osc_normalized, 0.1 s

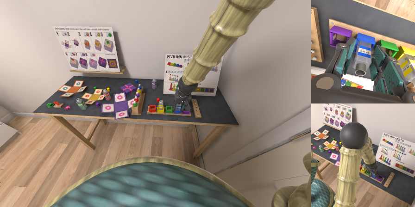R 602 -38 72, 28 4 -96, -14 99 0, 40. Camera 129 16 573, 67 14 -73, 21 -98 0

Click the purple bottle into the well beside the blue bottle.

[0.001, 0.000, 0.018, 0.000, 0.000, 0.000, 0.28]
